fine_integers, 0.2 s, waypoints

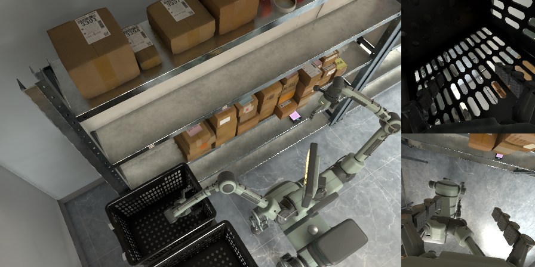R 356 -215 1255, 0 0 -100, 0 -100 0, 116. L 398 523 927, 23 -69 -68, 92 -7 38, 116. Camera -77 695 2669, 41 -21 -89, -51 -86 -4
35612,-21483,125532,31415,-14,3,11600,39793,52277,92745,18370,14637,-3465,11600

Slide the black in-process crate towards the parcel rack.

35584,-21534,125558,31422,-21,12,11600,39462,49080,92745,18122,14047,-3785,11588
